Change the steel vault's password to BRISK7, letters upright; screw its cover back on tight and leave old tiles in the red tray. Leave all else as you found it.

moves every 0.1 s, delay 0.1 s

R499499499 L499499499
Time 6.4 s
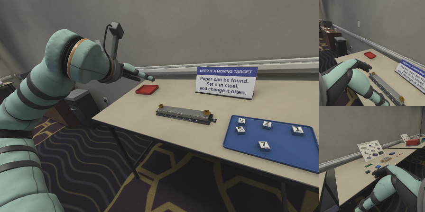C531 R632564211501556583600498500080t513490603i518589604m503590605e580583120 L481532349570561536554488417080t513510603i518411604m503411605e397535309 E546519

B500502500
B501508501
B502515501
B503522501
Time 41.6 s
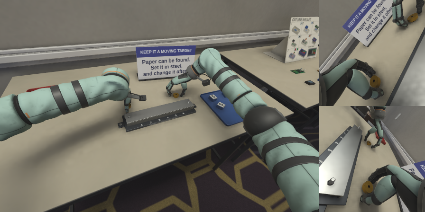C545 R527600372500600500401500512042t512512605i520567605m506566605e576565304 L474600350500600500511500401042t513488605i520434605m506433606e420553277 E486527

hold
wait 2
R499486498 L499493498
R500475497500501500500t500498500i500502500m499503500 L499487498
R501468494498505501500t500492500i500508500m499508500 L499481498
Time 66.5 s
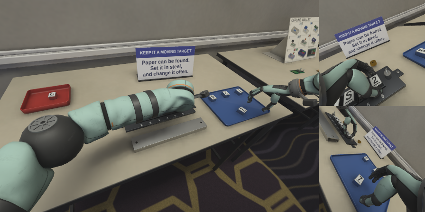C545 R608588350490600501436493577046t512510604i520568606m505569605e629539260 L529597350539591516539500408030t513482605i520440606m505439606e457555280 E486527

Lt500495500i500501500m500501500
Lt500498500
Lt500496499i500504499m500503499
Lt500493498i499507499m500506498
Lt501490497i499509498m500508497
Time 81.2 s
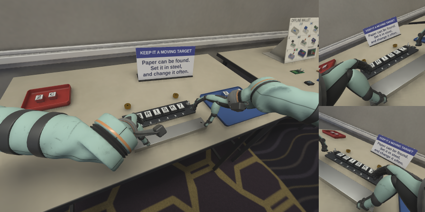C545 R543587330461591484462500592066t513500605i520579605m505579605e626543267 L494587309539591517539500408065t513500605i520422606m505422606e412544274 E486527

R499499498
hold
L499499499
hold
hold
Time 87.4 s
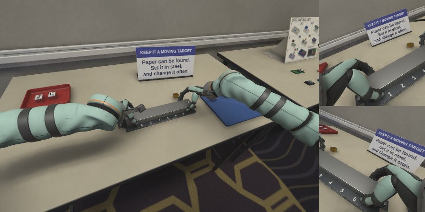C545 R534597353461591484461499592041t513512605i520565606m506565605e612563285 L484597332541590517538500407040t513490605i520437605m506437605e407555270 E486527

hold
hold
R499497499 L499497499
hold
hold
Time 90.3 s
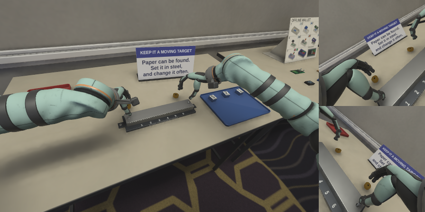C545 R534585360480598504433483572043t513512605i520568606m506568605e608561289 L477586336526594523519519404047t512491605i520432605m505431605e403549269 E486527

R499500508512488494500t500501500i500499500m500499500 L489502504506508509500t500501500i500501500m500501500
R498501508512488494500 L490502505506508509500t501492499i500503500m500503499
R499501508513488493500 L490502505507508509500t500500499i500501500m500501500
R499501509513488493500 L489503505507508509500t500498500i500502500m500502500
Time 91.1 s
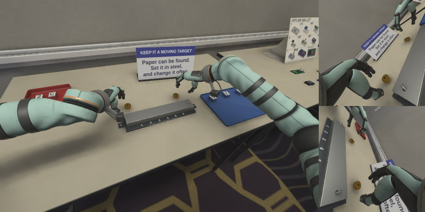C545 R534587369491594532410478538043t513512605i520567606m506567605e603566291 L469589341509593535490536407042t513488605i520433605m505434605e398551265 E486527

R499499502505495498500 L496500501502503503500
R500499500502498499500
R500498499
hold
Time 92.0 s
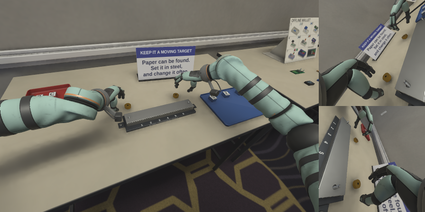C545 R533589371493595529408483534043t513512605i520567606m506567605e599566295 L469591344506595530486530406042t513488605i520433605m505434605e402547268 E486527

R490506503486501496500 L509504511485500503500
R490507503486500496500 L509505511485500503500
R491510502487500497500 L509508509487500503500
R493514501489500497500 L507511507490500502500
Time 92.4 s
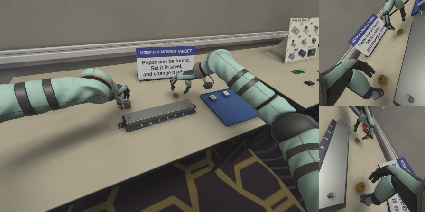C545 R529594372498600506407496537043t513512605i520567606m506567605e588563301 L473595348501600506485506401042t513488605i520433605m505434605e413544274 E486527

R495515500494500498500 L504513504494500501500
R497513499 L501513500
R500508498 L500508498
hold
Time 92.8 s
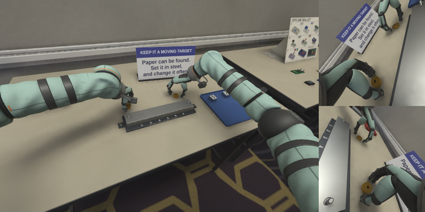C545 R528600372500600500407500537043t513512605i520567606m506567605e585565302 L475600349500600500485500401042t513488605i520433605m505434605e416547275 E486527

hold
Rt500503500i500497500m500497500 Lt500497500i500503500m500503500
Rt500505500i500495500m500495500 Lt500495500i500505500m500505500
Ri500495500m500495500 Lt500495500i500505500m500505500
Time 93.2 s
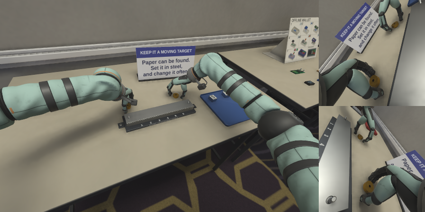C545 R528600372500600500407500537038t513514605i520565606m506565605e585565302 L475601350500600500485500401037t513486605i520435605m505436605e416547276 E486527

Rt500505500i500494500m500495500 Lt500495500i500505500m500505500
Rt500504500i500494500m500495500 Lt500495500i500505500m500505500
Rt500505500i500494500m500495500 Lt500496500i500505500m500505500
Rt500505500i500494500m500495500 Lt500495500i500505500m500505500
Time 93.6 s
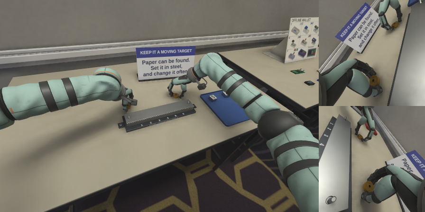C545 R528600372500600500407500537026t513519605i520558606m506559605e585565302 L475601350500600500485500401026t513480605i520442605m505442605e416547276 E486527

Rt500505500i500494500m500495500 Lt500495500i500505500m500505500
R499498498t500500499i500498500m500495500 Lt500500499i500505500m500500499
Rt500503499i499497499m500499499 Lt500497499i500501499m500501499
Rt500508498i499496498m500498498 Lt500492498i499502499m500503499
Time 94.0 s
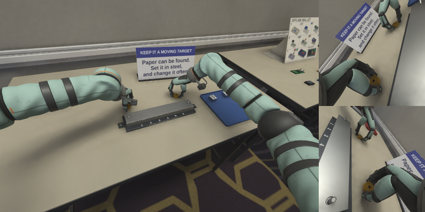C545 R527600372500600500407500537023t513519605i520554606m506555605e585565302 L475601350500600500485500401023t513480605i520445605m505444605e416547276 E486527

Rt501513497i499494498m500497498 Lt501488498i499503499m500505499
R500497498t501514497m500496498 Lt501491498m500504499
R500493498 L499494499
R499489499m499495499 L499489499
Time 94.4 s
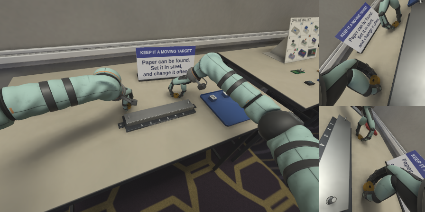C545 R528599372500600500407500537020t512522604i520554605m506556605e585565302 L475600350500600500485500401021t513478604i520444605m505444605e416547276 E486527

R499487499t502511497i499493498 L500487498
R500488498 L500489498
L499493498t500492498m500504498
Rt501508499i499495499m500496499 L499496499i500505498
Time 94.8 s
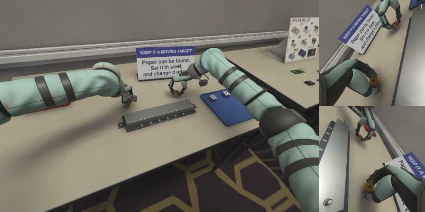C545 R528596372500600500407500537020t513522604i520554605m505555605e585563302 L475596350500600500485500401021t513478604i520444606m505444605e416545275 E486527

Lt500491498
Li499505499
R500496498t501508498m500497499 L500497497i499504499
R502488494t501507498i499496499m500498499 L501489492t501493498i499503499m500504499
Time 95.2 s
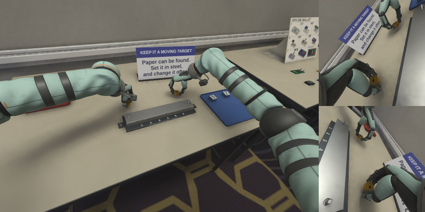C545 R528595371500600500407500537021t513521605i520554606m505555606e585563302 L475596349500600500485500401021t513478604i520445605m506445605e416544275 E486527

R506480488t500506499 L502481487t501494499m500503499
R509479482500498500500t500505499i500497499 L504479480500498500500e496484497
R512482478499495500500m500498499 L505482475501495500500t500495499i500503500
R515489475499493500500 L506490472501493501500i500502500
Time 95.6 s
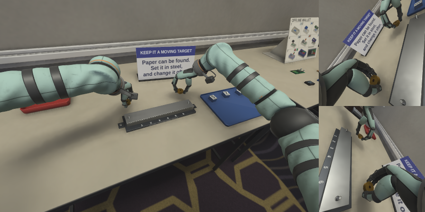C545 R532588365500600500406500534022t512521605i520554605m505555605e592560300 L476589342500600501489501401021t513479604i520444605m506445605e413538274 E486527

R515496474500491500500t501506499 L507496470501492501500m500502500
R514499476500491500500 L507499472501492500500t500495499
R512499480499493500500 L505499477500493500500
R507499487499496500500 L502499486500495500500
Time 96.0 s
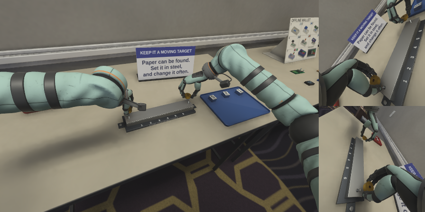C545 R538588356500600500403500522022t513521605i521554605m505555605e601560294 L479588331499600503500503400022t513479604i520444605m506444605e412534273 E486527

R502498494 L501498493
R500498497499499500500
hold
Rt501505499 Lt500496500
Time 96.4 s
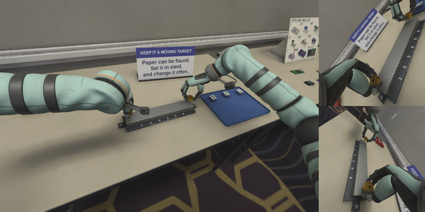C545 R539587354500600499402500521022t513521605i521554605m505555605e602560294 L480588329499600503502503400022t513479604i520444605m506444605e413533273 E486527

R499498499
R499499499t501507498i499496499 L499499498500500501500t500494499m500504499
R499501499501500500500t501509498i499495499m500497499 L499500499500500502500t501492498i499504499m499504498
R499502499t501510498 L499501499500500503500t501491498
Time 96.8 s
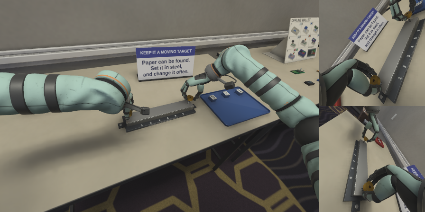C545 R538588354500600500402500521021t513521604i521554606m505555605e602560294 L479589329497600503502503400021t513478605i520444605m505445605e413533273 E486527

R499501499m500496499 L500501500t501491498i499505499m500505498
R499500500t501506499i499496499m500497499 L500501500t500491498
R500500499
R501499498 L500500498
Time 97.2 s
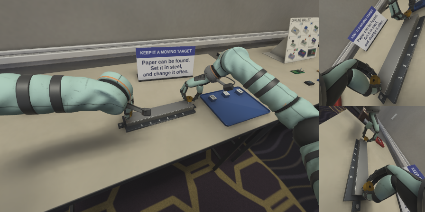C545 R538589355500600500402500521021t513521605i520555606m505556605e602561294 L479590330495600503502503400021t513478605i520445605m506445605e414534274 E486527

hold
R500499497 L500499497
R499499497 L499499497
hold
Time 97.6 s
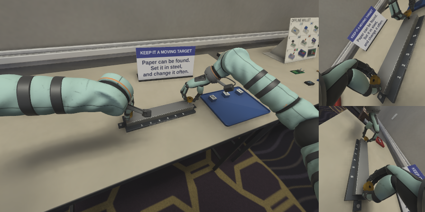C545 R539590354500600500402500521021t513521605i520555606m505555605e603561293 L480590329495600503502503400021t513478605i520445605m506445605e414534274 E486527

R498499498 L498499498
hold
R498499499 L498499499
R498499500 L498500500
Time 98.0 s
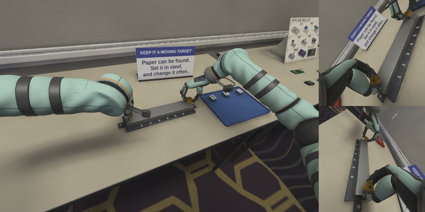C545 R538590354500600500402500521021t513521605i520555606m505555605e602561293 L479590329496600503502503400020t513478605i520444605m506445605e414534274 E486527

R499498500 L499500500
R500498500
R500499499 L500499499
R500499498 L500499498
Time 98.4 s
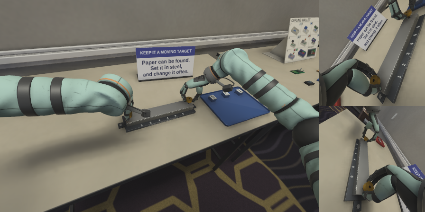C545 R538590355500600500402500521021t513521605i520554606m505555605e602562294 L479591330496600503502503400020t513478605i520445605m506445605e414534274 E486527

R500499498
hold
hold
R499499499t500509498i499495499 L499500498t500489497i499506498m499506498
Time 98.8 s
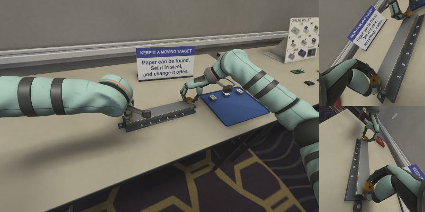C545 R538591354500600500402500521021t513521605i520554606m505555605e602562293 L479591329495600503502503400020t513478605i520445605m506445605e414534274 E486527

R499501499500502500500t500514496i499493498m500495498 L499502498500502500500t501482495i499509498m499509497
R500501499500517500500t500517495i499491497m500493497 L499501499499517501500t501478493i499512497m499511496
R500499499500533500500t501518495 L499499499498533501500i498512496m500511495
R499499499501540500500t502519494i498490497m500492497 L499499498498540501500i498512496
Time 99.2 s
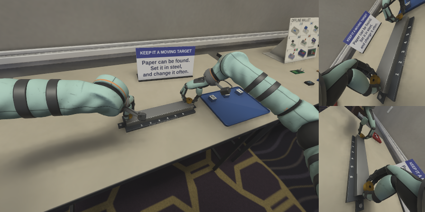C545 R538591355500600500410500545019t512522604i521553605m506555605e606561291 L479592330495600502477501403018t513476604i521444606m505446605e409538272 E486527

R499499499501539500500t503521494i498490497m499491497 L500499498499538500500m500511495
R499498499500524500500t503522493i498489497m499490497 L500499499500524500500i498513496
L499499499500509500500
hold
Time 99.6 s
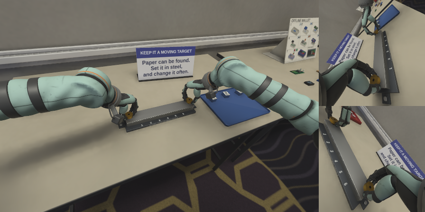C545 R538591355500600500433500574019t512522604i521553605m505555605e609557289 L479592330495600503443500418019t513476604i520444605m505445605e405541270 E486527

R500499499
Rt503517495i498492497m500493497 Lt502485495i499509497m500509496
Rt501506499i499497499m500497499 Lt500495499i500503499m500503499
Rt500499500i500501500m500501500 Lt500501500i500499500m500499500
Rt500499500i500501500m500501500 L500499498t500501500i500499500m500499500
Rt500498500i500502500m500502500 Lt500502500i500498500m500498500
Rt500498500i500502500m500502500 Lt500502500i500498500m500498500
Rt500495500i500507500m500506500 Lt500506500i499494500m500494500
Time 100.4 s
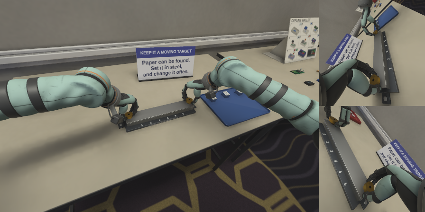C545 R538591355500600500433500574024t511519605i521555606m505557605e609557289 L479592330495600503443500418024t513479605i521442605m505443605e405541270 E486527

Rt501491500i500512500m500510500 Lt500509500i499491500m500489500
Rt501494500i499510500m500508500 Li500493500m500492500
hold
hold
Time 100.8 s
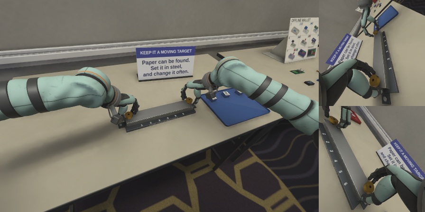C545 R538591355500600500433500574041t512512605i520567606m505566605e609557289 L479592329495600503443500418041t513488605i520433605m505433605e405541270 E486527

hold
R499498500 L500498500500500499500
R496497503 L502497504499500497500
R492497505 L504497508497500496500
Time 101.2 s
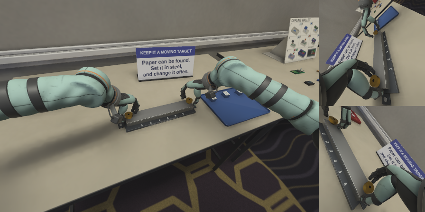C545 R537591356500600500433500574042t512512605i520567606m505566605e608558290 L480592331498600501443500418042t513488605i520433605m505433605e405542270 E486527

R487497502500499500500 L500498511498499497500
R483498498500498500500 L495498514500497499500
R482498503501497500500t501503500 L499498516500496500500
R483498510501496500500t502506500 L507499517500497500500t499494500e517499509
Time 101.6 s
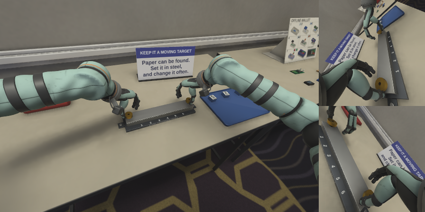C545 R532591357501600500431500572048t513506605i520567606m505566605e603559294 L480591337499600500446499416048t512494605i520433605m505433605e409543273 E486527

R490499516500496500500t500508500 L514499512501497500500t500492500
R499499518500497500500t498509500 L518498504501496500500t503491500
R511498513501497500500t496506499 L517498492500496500500t505492500
R518497504501496501500t497502500 L512498482500497500500t507496500
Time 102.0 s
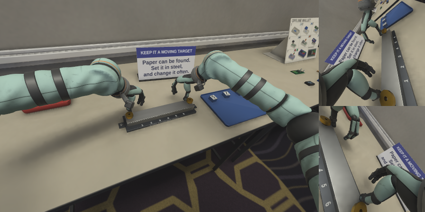C545 R531591363501600500427501568039t513515605i520567606m505566605e599560296 L486591339499600500450499413037t509484604i520433605m505433605e415541274 E486527

R518497492t499498500 L501498478501497500500
R513498484500497500500t500497500 L490499480501496500500t505504500
R505498481500496499500t502493500 L483499488500496500500t502506500
R497499481500497500500t503493500 L481499496499497500500t499508500
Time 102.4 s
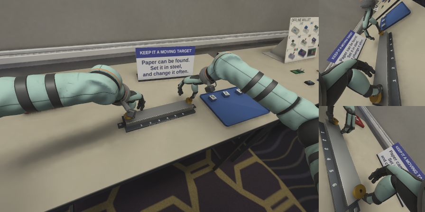C545 R537591359501600501423500564039t509515604i520567606m505566605e604559292 L484591332499600500455500411035t519482604i520433605m505433605e409539272 E486527

R489499485500497500500t505495501 L482499505500497500500t496508501
R483498490500497500500t506498501 L485499512500497500500t492506501
R480498500499497500500t505501501 L494500517500497500500t491501500
R482499509499497500500t503503500 L504500519500497500500t492496500
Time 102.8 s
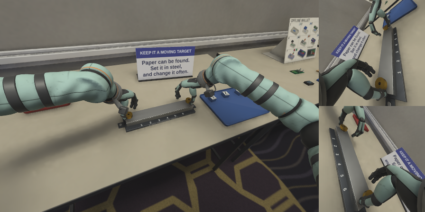C545 R531591356500600500420500561047t515507605i520567606m505566605e603560294 L479592337500600500459500409049t515496605i520433605m505433605e409540273 E486527

R489500515500497500500t501504500 L512499515500497500500t495493500
R498499516501497500500t499505499 L518498507501497500500t499491500
R509498512501496500500t496504500 L518497495501496500500t503491500
R517497506500496500500t496502500 L514498484501496500500t506494500
